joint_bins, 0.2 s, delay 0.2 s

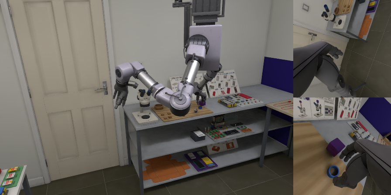R joints -37 40 66 14 -56 135, 13 -691 851, 1 0 -100, -62 -79 0, 53, tips 15 13 124, 24 81 125, 5 81 125, -11 40 66, -27 38 59. L joints 8 49 127 68 -90 -59, 451 359 1212, 34 25 -90, -12 97 23, 96, tips 15 12 123, 26 -106 124, 5 -106 125, -16 -106 122, -40 -102 103. Torso joints 762. Base. Camera 11 1400 1639, 24 -91 -33, -97 -24 -5

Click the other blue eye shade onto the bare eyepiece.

142 120 107 121 136 120 142 128 128 128 128 128 128 128 128 128 128 128 128 128 128 128 128 128 128 128 128 128 254 128 128 128 128 128 128 128 128 128 128 128 128 128 128 128 128 128 128 128
